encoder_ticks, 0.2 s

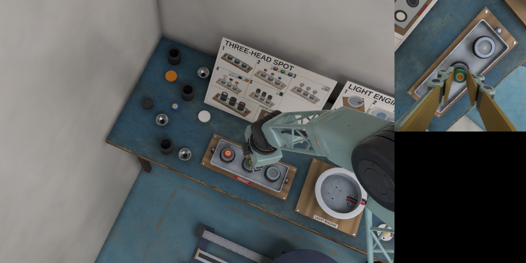R joints 36 31 126 0 23 -72, 515 -355 98, 0 0 -100, -59 81 0, 30. Torso joints 89. Base. Camera 571 40 1412, 12 -30 -95, -92 -40 1
2459,2401,3477,2047,2314,1229,30,89,0,0,2048

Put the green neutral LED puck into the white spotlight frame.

2460,2410,3479,2047,2304,1228,0,89,0,0,2048
